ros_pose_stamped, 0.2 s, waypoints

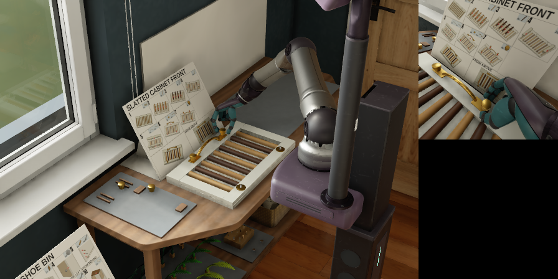R 594 -283 58, -9 35 -93, 97 26 0, 29, tips 15 25 125, 24 69 125, 6 69 125, -10 42 63, -22 40 57. Base. Camera -540 1453 1382, 47 -69 -55, -83 -56 -1
pose: {position: {x: 0.5936, y: -0.2832, z: 0.0575}, orientation: {x: -0.599, y: -0.779, z: -0.112, w: 0.146}}
gripper: {position: 0.0295}
thumb: {thumb_x: 0.0147, thumb_y: 0.0247, thumb_z: 0.1245}
index: {index_x: 0.0239, index_y: 0.0692, index_z: 0.1251}
middle: {middle_x: 0.0060, middle_y: 0.0691, middle_z: 0.1253}
ring: {ring_x: -0.0100, ring_y: 0.0416, ring_z: 0.0633}
little: {little_x: -0.0220, little_y: 0.0401, little_z: 0.0570}
base: {forward: 0.0000, left: 0.0000, turn_left: 0.000}

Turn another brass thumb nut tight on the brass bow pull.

pose: {position: {x: 0.5932, y: -0.2821, z: 0.0588}, orientation: {x: -0.607, y: -0.789, z: -0.057, w: 0.078}}
gripper: {position: 0.0296}
thumb: {thumb_x: 0.0148, thumb_y: 0.0244, thumb_z: 0.1246}
index: {index_x: 0.0239, index_y: 0.0693, index_z: 0.1251}
middle: {middle_x: 0.0060, middle_y: 0.0690, middle_z: 0.1253}
ring: {ring_x: -0.0100, ring_y: 0.0406, ring_z: 0.0663}
little: {little_x: -0.0219, little_y: 0.0405, little_z: 0.0572}
base: {forward: 0.0000, left: -0.0001, turn_left: 0.000}
